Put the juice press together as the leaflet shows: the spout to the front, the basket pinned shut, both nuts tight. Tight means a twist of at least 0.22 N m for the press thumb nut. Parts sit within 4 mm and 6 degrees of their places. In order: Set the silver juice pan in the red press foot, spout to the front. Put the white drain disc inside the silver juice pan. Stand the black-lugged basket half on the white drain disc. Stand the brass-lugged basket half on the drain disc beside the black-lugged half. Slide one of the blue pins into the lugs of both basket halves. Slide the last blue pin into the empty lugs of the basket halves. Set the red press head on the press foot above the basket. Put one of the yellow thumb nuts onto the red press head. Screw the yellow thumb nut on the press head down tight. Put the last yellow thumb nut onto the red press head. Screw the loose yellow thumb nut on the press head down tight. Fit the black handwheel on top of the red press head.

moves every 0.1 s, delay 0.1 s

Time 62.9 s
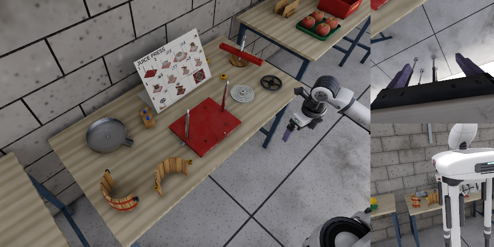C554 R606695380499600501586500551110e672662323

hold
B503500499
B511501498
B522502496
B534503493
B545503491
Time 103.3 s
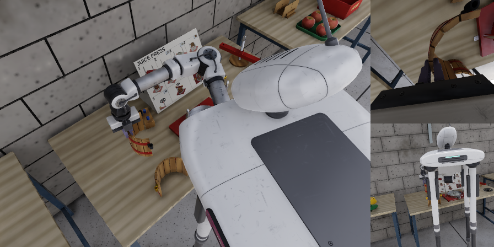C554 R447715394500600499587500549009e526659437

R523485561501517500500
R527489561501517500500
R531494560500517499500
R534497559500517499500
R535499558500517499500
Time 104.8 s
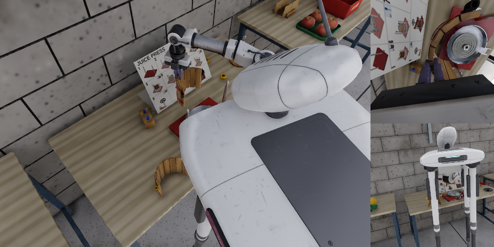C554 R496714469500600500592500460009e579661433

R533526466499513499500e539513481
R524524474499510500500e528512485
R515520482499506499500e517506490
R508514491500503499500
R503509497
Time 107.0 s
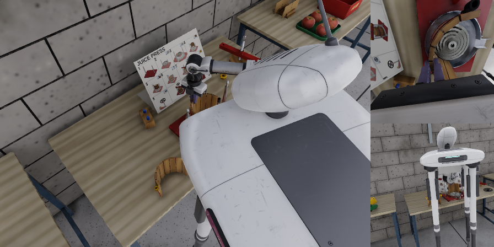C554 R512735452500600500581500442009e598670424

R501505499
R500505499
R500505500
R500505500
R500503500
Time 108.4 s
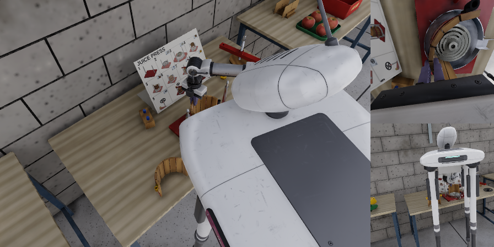C554 R513738452500600500581499442009e598671424

hold
hold
hold
hold
R500499500
R500497500
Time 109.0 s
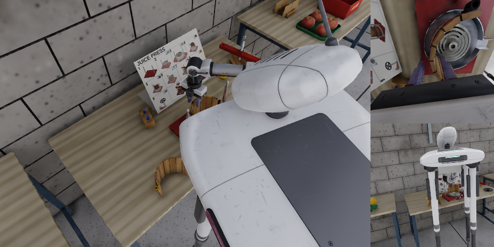C554 R513738452500600500581499442040e598671424

R500492500
R499487500
R497481499500502500500
R492475496500506500500
R485473494500510500500
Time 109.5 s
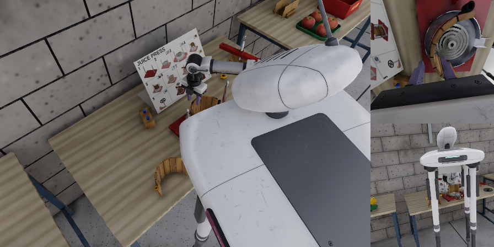C554 R512733452500600500581500441040e597669424

R477477491500515500500
R474484489500518500500
R473492489500519500500
R477499490500517501500
R483504493501512500500
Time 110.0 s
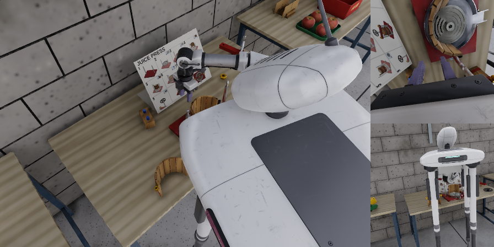C554 R501723447500600500563499422040e589662428

R490505496501507500500
R495504498500503500500
hold
hold
hold
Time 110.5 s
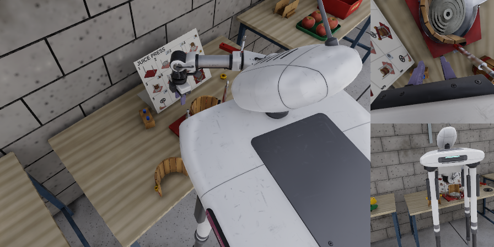C554 R496725445500600500553500415040e585661430

hold
B501497500
B503493500
B504488500
B506484500
B507480500
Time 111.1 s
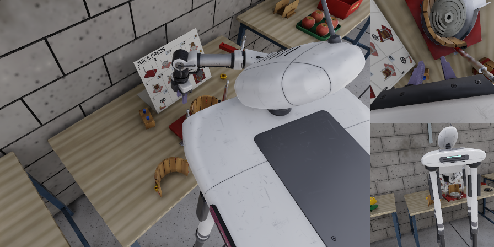C554 R500725448500600500553500415040e588661433

B509476499
B510472499
B512469499
B513466500
B514464500
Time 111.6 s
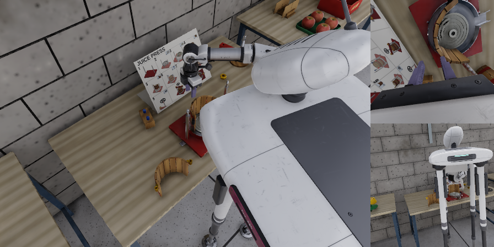C554 R510725458500600500553500415040e597661441

B514461500
B515458499
B516456499
B517455499
B517454499
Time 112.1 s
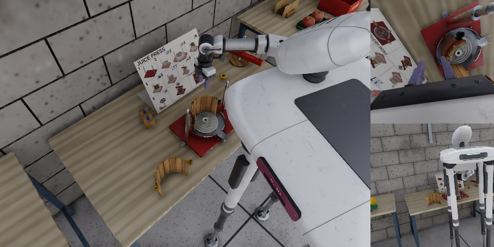C554 R527725473500600500552500415040e613661456

B517454499
B517453499
B517453500
B517454500
B517455499
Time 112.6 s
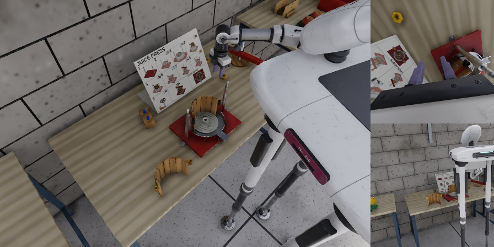C554 R546725491500600500552500415040e632661473

B516457499
B515458499
B514460500
B514463499
B513466499
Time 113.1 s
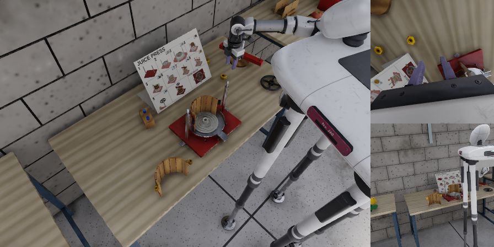C554 R563725507500600500552500415040e650661489

B512469499
B510472500
B509476500
B507480500
B506484500
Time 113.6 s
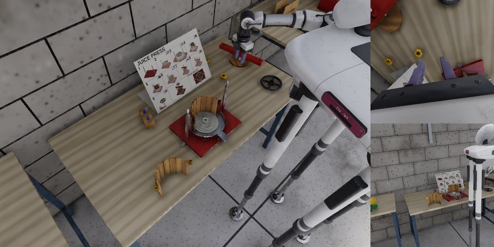C554 R575725518500600500552500415040e662661501

B504488500
B503492500
hold
hold
hold
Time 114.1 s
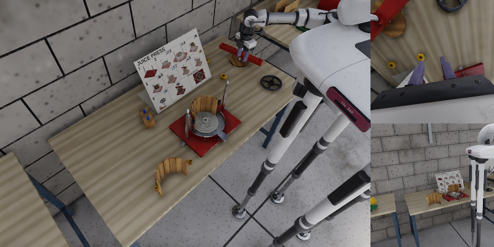C554 R578725521500600500552500415040e667661505

R496497495
R492494488
R485488478
R479483469
R472478459
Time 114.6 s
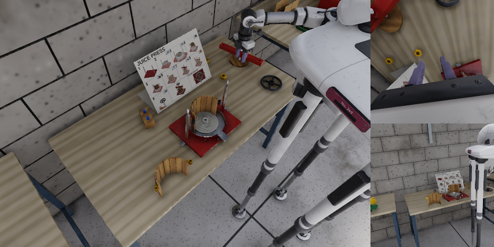C554 R574721514500600500552500415040e664660505

R467475453
R465473450
R465473449e459488509
R465475448e455496511
R465478448500501501500e451492507
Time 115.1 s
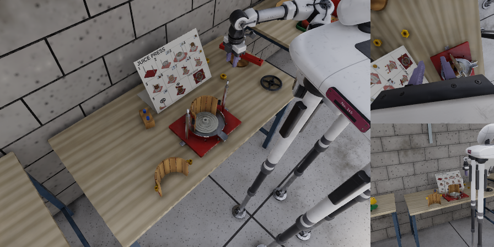C554 R557708490501600500552500415040e647651509

R465482448e446492504
R464487447e440499503
R463494446e436499498
R462498445e433502494
R462499444e432505490
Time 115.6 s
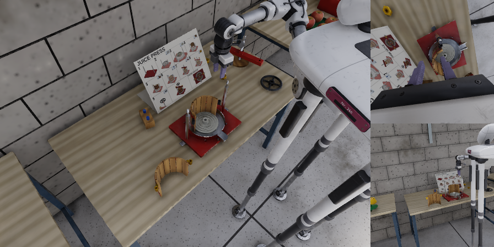C554 R539701462500600500551500414040e619648511

R462500444e433502483
R462500445e438494476
R463500445e440496471
R463500444e438509469
R463501444e441511465
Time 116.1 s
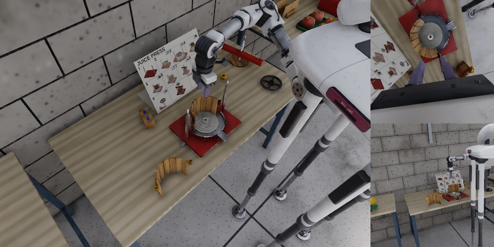C554 R518701431501600500551500414040e578649497

R462501445e446504458
R463500445e453498454
R463500445500501501500e457500452
R463503446
R464511449
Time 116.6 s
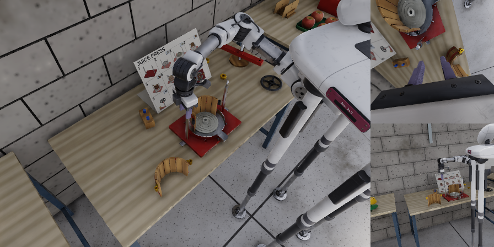C554 R501702405501600500550499414040e558650479

R467519452
R469529456
R472538461500500501500
R476542468
R481541475
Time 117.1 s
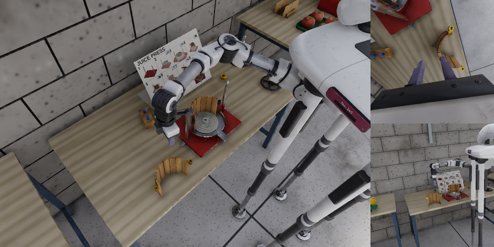C554 R486715381501600500550499413040e542657454

R487535483
R492528490
R496518496500500501500
R498511499
hold
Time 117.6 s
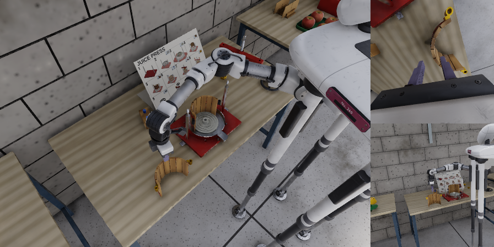C554 R481729374501600500550500413040e538666444

hold
hold
hold
R501504500
R503509500
R504517499
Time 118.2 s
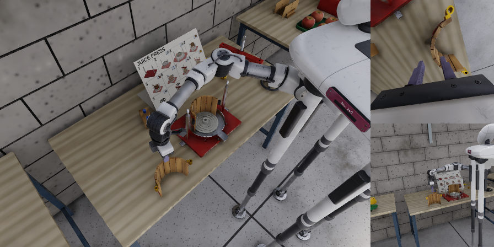C554 R481731374500600500550500413040e538667445

R504522499
R504525499
R502522499
R501517499
R500511500
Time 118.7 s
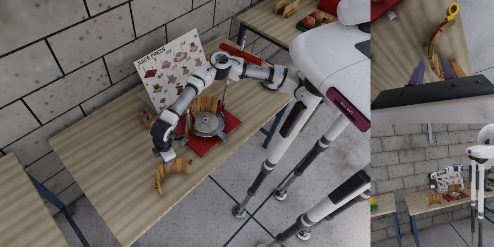C554 R483742374500600500550500413040e537672445

R500505500
hold
R500500500
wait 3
R500500500500500501460
hold
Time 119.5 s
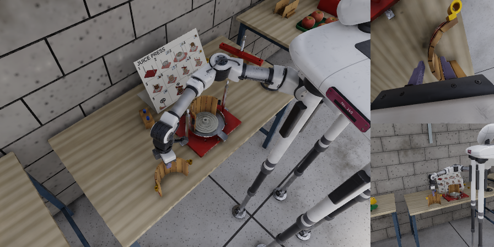C554 R483744374500600500550500413040e537673445

hold
hold
hold
hold
hold
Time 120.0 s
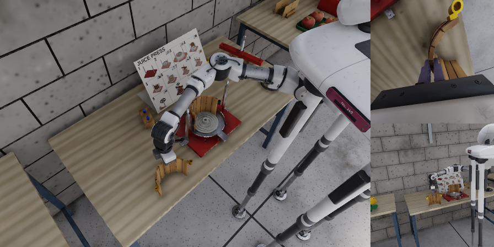C554 R483744374499600500550500413009e537673446

hold
R500498500
R500495500
R501489500500498500500
R504484500500495500500
R509481502500490500500
R516480504500483499500
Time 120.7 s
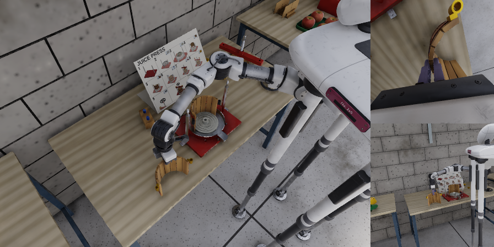C554 R484740374499600500553500415009e537671446

R522481506500477499500
R527485507500471499500
R530488508500467499500
R530489508500466499500
R531489508500466499500
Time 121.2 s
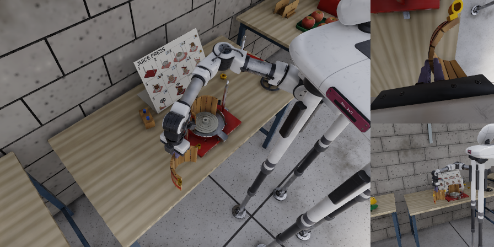C554 R495732377500600501584501445009e540666455

R531489508499466499500
R531489508499466499500
R531489508500466499500
R531489508500466499500
R531490509500466499500
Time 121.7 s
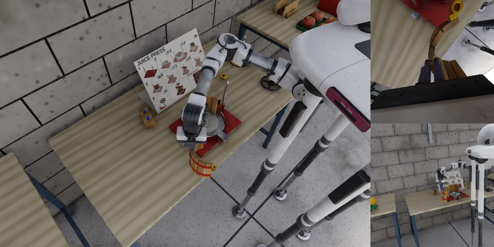C554 R511727381499600500600501504009e545664465

R530491511500466499500
R529493513500465499500
R528495516500466499500
R527497518500466499500
R526499520501466499500
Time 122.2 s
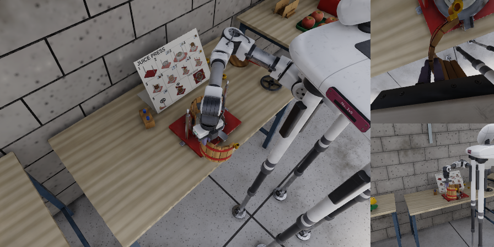C554 R526723388499600500579501561009e551663475

R526499521501466499500
R523499523500466499500e517512524
R519499525500466499500
R514500528500465499500
R509499530501465499500
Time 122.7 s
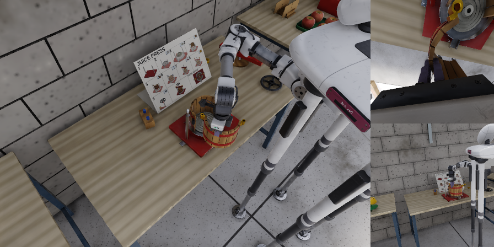C554 R538723399499600499530501595009e559668487

R504499532501466499500
R502499533501466499500
R501501532500468499500
R501504528500471499500
R501507522501478500500
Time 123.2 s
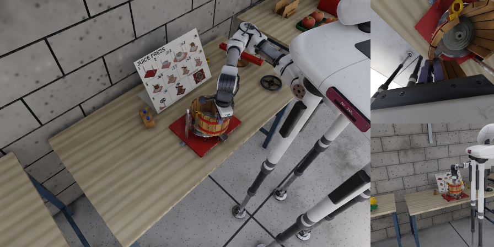C554 R541723415499600499470500595009e572674500

R500509515501485500500
R500509508501491500500
R500508503
R500505501
R500502500
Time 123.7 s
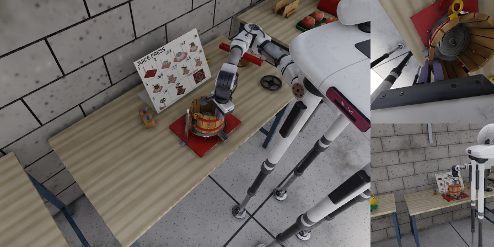C554 R541728422500600500447500585009e578678504

hold
hold
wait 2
R500500501
R499502502
R498503503
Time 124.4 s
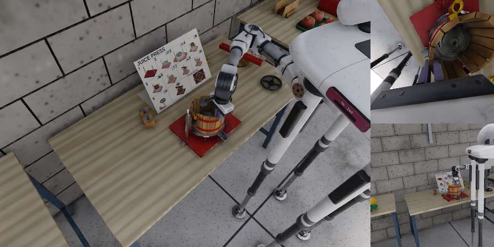C554 R541729422499600500447500585009e578678504

R498504504500499500500
R498504504
R498504504
R498504503
R499504502
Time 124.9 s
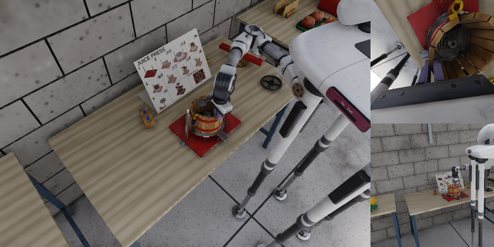C554 R540731424499600500447500585009e580680505

R500505501
R500505501
R499505501
R499504501
R499504501
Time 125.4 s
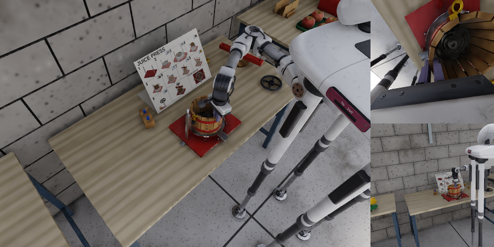C554 R539734425499600500447500585009e580681505

R499505501
R499505502
R499505501
R500505500
R500504500
